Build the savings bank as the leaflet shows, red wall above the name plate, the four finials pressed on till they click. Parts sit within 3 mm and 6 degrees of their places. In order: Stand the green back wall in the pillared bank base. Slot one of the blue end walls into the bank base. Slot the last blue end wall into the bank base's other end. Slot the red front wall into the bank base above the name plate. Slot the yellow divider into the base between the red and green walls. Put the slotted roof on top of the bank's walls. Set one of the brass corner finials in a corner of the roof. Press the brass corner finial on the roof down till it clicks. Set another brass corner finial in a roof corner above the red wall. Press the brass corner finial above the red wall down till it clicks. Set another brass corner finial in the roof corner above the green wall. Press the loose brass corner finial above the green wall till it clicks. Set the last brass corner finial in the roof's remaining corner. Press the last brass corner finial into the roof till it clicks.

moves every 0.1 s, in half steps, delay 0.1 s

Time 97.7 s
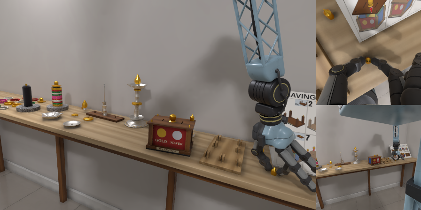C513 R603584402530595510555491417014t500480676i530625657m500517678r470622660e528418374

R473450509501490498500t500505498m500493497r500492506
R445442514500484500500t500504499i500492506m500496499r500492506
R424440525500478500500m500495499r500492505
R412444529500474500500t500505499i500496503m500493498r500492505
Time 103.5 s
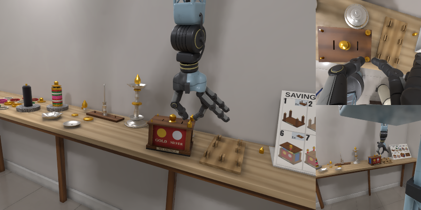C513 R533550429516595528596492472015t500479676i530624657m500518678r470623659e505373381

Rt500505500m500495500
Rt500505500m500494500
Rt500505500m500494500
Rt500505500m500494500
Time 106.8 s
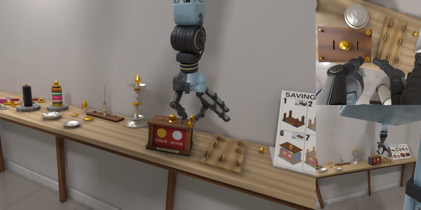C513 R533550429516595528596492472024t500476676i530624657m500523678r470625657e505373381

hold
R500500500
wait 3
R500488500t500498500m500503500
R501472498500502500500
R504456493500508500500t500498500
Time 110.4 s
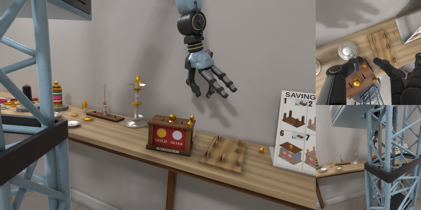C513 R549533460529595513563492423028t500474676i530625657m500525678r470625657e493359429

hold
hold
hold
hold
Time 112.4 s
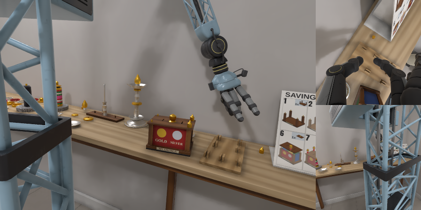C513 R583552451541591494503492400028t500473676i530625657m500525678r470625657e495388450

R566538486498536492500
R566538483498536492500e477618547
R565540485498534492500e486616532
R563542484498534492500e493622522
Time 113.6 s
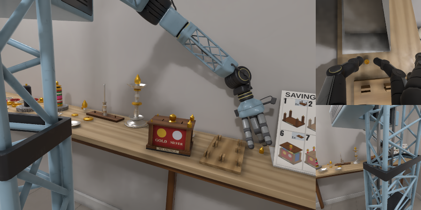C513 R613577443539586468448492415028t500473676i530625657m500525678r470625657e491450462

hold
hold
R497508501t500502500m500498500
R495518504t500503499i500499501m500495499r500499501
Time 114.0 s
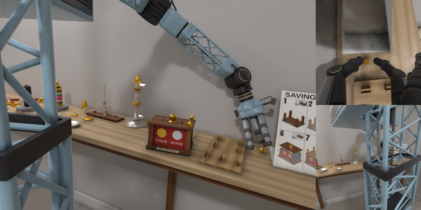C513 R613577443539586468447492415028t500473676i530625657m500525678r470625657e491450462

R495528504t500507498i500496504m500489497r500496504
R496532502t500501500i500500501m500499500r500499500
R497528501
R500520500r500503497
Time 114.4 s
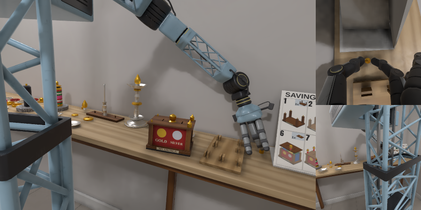C513 R612583444539586467447491415018t500477675i530624658m500519677r470621660e491455461

R500514500i500501499r500503497
R500510500r500503497
R500508500m500501500r500503497
Rt500498501r500503497
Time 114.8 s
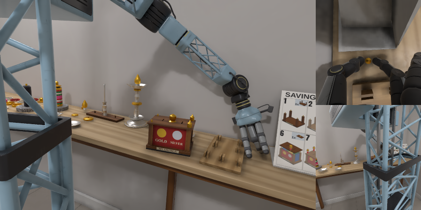C513 R612585444539586468447492415021t500477675i530623659m500522678r470619662e491458461

R498508499t500497501r500503497
Rr500506495
R498506499t500499501m500498500
R498502499t500503501m500495500
R498500499
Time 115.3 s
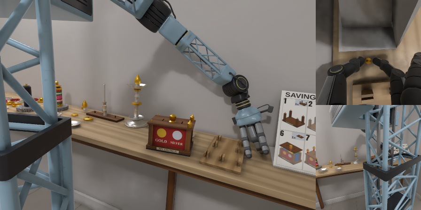C513 R612585444539586468447492415021t500477675i530623659m500522678r470623659e492457461

R498500499t500504501m500495500
Rt500505500m500495500
Rt500501500m500494500
R498498499t500503499i500501499m500496498
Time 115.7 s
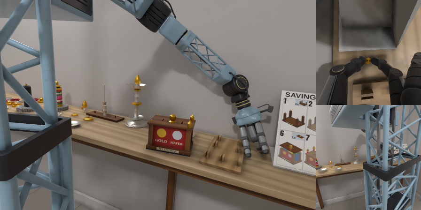C513 R612585444539586468448492415014t500480676i530623659m500518679r470624657e491457461

R498486499t500505498i500498501m500491496r500497502
R498466499t500508497i500494505m500490495r500492506
R496438499t500505498i500492506m500494498r500492507
R489416502500498500500t500504498i500496503m500496498r500492506
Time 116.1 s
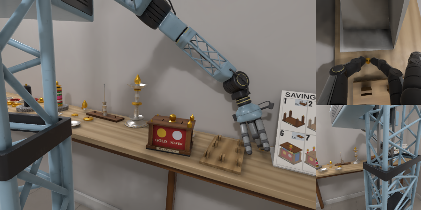C513 R611580444539586468448492415012t500480676i530617664m500516678r470619661e491454462

R475406505500496500500r500492506
R460406507t500504498i500502498m500493497r500496503
R444414509497496501500t500503499m500494498
R430422512497496501500t500504499i500503498m500493498
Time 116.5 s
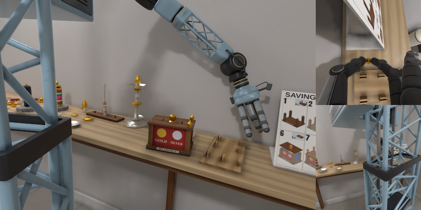C513 R605560445540586469450493414013t500481676i530609669m500517678r470608670e485435467

R416436515499496502500t500505498i500503498m500492497r500503498
R409448515499496502500t500506498i500502499m500491497r500500499
R405460517499494502500i500499501m500490496r500499501
R400470518500494500500t500507498m500488496r500498501
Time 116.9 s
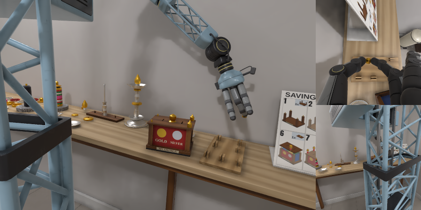C513 R584546449541586471454492411013t500481675i530611669m500517678r470610669e466413473

R398480517498496499500i500498501r500494504
R396486516497496501500i500499501r500495503
R397490519499496502500i500498501r500495503
R397494519499496502500i500497502
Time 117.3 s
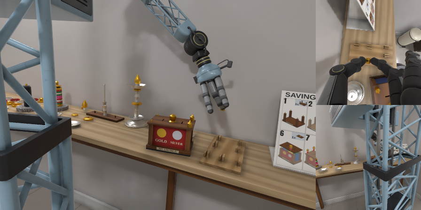C513 R565543452543586472458492410012t500481676i530608670m500516678r470605672e452406475

R396498516499494502500r500497501
R395500518499494502500t500505498i500497502m500493497
R397502519500494500500t500503499i500501499m500496498r500499500
R397504519500494500500i500504497
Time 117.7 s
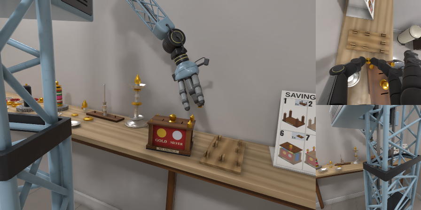C513 R542542456544586474462492408012t500481676i530605672m500516678r470602673e433400476

R395504518499496502500m500495498r500502498
R398504517497496501500i500502498r500503498
R398506517498494499500r500504498
R398510517500494500500e412496485
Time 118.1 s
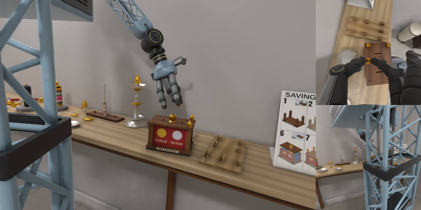C513 R519543460545586476466492406013t500481676i530608669m500517678r470604672e412399475

R408512516499496502500i500499501r500502499
R422516513499496502500
R444524509
R467526507500498500500
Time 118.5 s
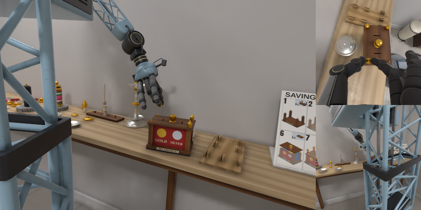C513 R500546463546586477469492405013t500481676i530608670m500517678r470606670e394400472

R486524503
R497518501i500501499r500501499
R500510500
R502502501502500501500
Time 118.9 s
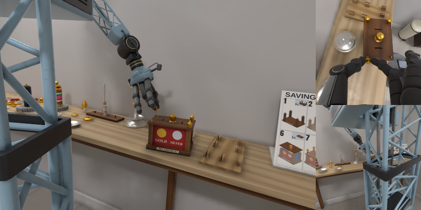C513 R497551463546586477469491405013t500481676i530607670m500517678r470607670e390404472

hold
hold
R498500499
hold
hold
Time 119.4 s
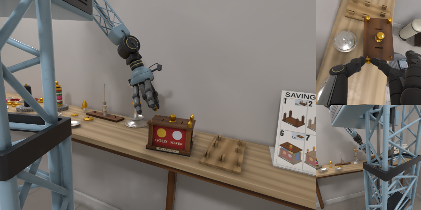C513 R497551463546586478470492405013t500481676i530608669m500517678r470607669e391403472

hold
R509502497497500501500
R516504494494500501500
R518508495494500501500
R511510498494500501500
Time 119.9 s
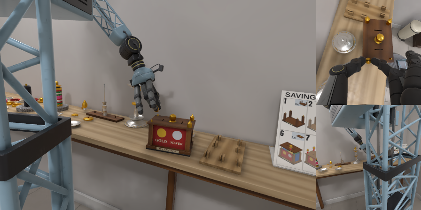C513 R499552462545586476470489405013t500481676i530608669m500517678r470607669e392405473

R506512499
R503512499
R501512498
R500510500
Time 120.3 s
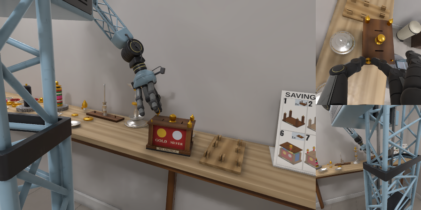C513 R501555462545586474470487406013t500481676i530608669m500517678r470607669e393409474

R500506500
hold
hold
Rt500502499i500499500m500496498
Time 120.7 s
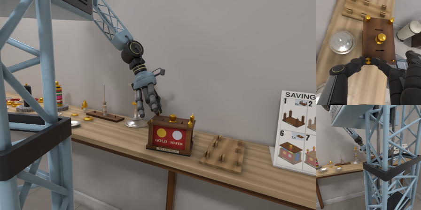C513 R501555462545586474470487406013t500481676i530608669m500517678r470607669e393410474

R500498500t500501500i500499500m500499500
R500496500t500499500i500501500m500501500
R500494500i500501500
R498486499503500499500t500499500m500501500
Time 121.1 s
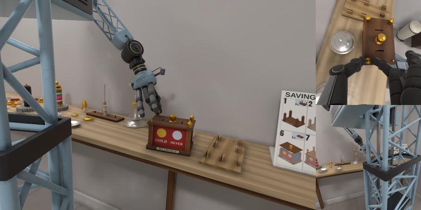C513 R501555462545586474470487406015t500480676i530609669m500519678r470607669e393409474

R499478497t500499500m500501500
R499478497506500499500t500496500i500507495m500504500r500508495
R500482500508498498500i500512492r500512492
Ri500513490r500512491
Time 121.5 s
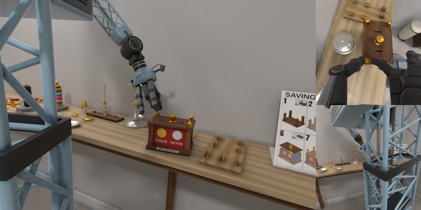C513 R501550462546586478470492405020t500477676i530614666m500521678r470613666e395402473

Ri500510492m500501500r500510492
R498500499i500506495r500507494
Ri500504497
hold
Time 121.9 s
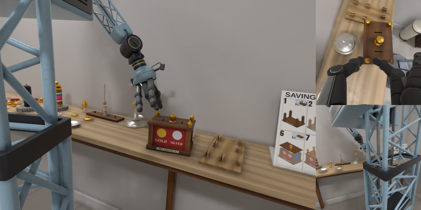C513 R500550462546586479470492405023t500476676i530623658m500522678r470623658e396401473

hold
hold
Rt500502500m500498500r500501499
Rt500505500i500501499m500495500
Rm500495500
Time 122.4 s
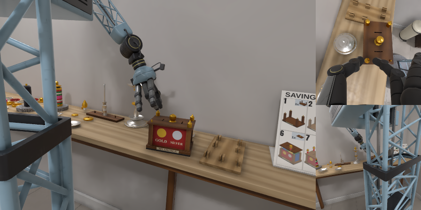C513 R500550462546586479470492405022t500476676i530624658m500521678r470624657e396401473

Rt500505500m500495500
Rt500505500m500495500
Rt500505500m500495500
Rt500505500m500495500
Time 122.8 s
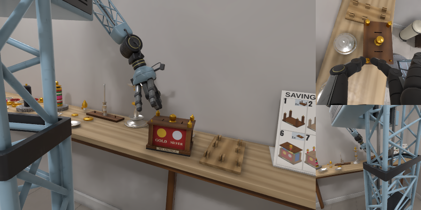C513 R500550462546586479470492405010t500482676i530623659m500515678r470625656e396401473

Rt500505500m500495500
Rt500505500m500495500
Rt500505500m500495500
Rt500503499m500494498r500500501
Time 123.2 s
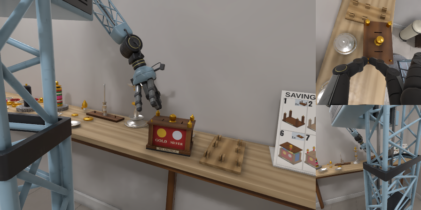C513 R500550462546586479470492405000t500487676i530623659m500510678r470625656e396401473

R502506501t500514494i500499501m500478489r500497503
R502510501t500519490i500493506m500471483r500493506
R500512500t500513494i500490508m500480490r500493506
R501512498t500506497i500490508m500490495r500492506
